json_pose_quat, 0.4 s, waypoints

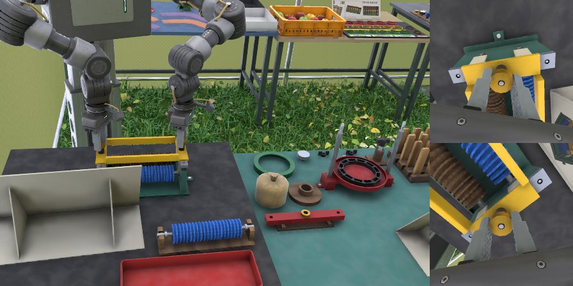R 458 -124 160, 0 0 -100, 70 -72 0, 27. L 538 124 161, 0 0 -100, 75 -66 0, 27. Base. Camera 1657 -413 957, -72 43 -54, 47 88 7
{"right": {"position": [0.458, -0.124, 0.160], "rotation": [0.000, -0.927, -0.375, 0.002], "gripper": 0.027}, "left": {"position": [0.538, 0.124, 0.161], "rotation": [0.002, 0.910, 0.414, 0.001], "gripper": 0.027}, "base": [0.000, 0.000, 0.000]}

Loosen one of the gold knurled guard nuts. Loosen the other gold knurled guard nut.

{"right": {"position": [0.458, -0.124, 0.161], "rotation": [0.001, -0.678, -0.735, -0.003], "gripper": 0.000}, "left": {"position": [0.537, 0.123, 0.161], "rotation": [0.001, 0.635, 0.772, 0.001], "gripper": 0.000}}
